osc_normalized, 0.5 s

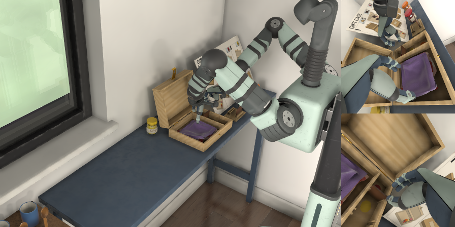R 525 -113 97, 12 2 -99, 99 -7 12, 20, tips 13 23 104, 20 56 105, 5 55 105, -9 34 55. L 476 62 132, -1 0 -100, -48 88 1, 62, tips 12 -2 104, 20 -76 105, 5 -77 105, -9 -34 55. Base. Camera -331 1379 1119, 50 -68 -54, -80 -60 2

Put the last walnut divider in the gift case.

[-0.330, -0.452, 0.179, -0.014, 0.021, 0.088, 0.50, 0.000, 0.000, 0.000, 0.000, 0.000, 0.000, 0.000, 0.000, 0.000, 0.000, 0.000, 0.000, -0.001, 0.000, 0.001, 0.000, 0.000, 0.000, -0.53, 0.000, 0.000, 0.000, 0.000, 0.000, 0.000, 0.000, 0.000, 0.000, 0.000, 0.000, 0.000, 0.000, 0.000, 0.000]
